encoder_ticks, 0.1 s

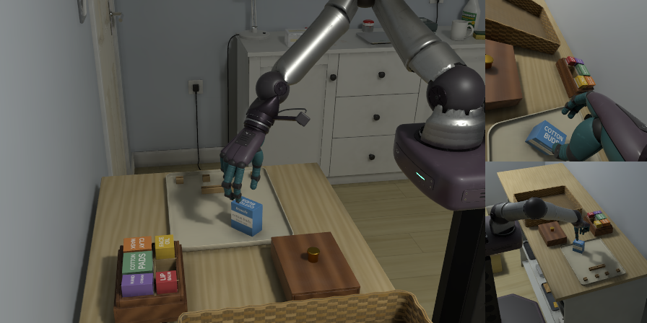R joints 69 60 63 113 -47 21 -31, 500 -52 114, 2 -1 -100, 73 68 1, 52, tips 14 13 125, 24 80 126, 6 80 125, -10 40 66, -21 39 59. Torso joints 724. Base. Camera 681 1018 725, -15 -88 -45, -99 16 0
2831,2730,2767,3330,1508,2284,1699,52,14,13,125,24,80,126,6,80,125,-10,40,66,-21,39,59,724,0,0,2048

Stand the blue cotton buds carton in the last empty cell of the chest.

2842,2741,2753,3330,1509,2282,1698,52,15,13,125,24,80,126,6,80,125,-10,41,66,-22,39,59,724,0,0,2048
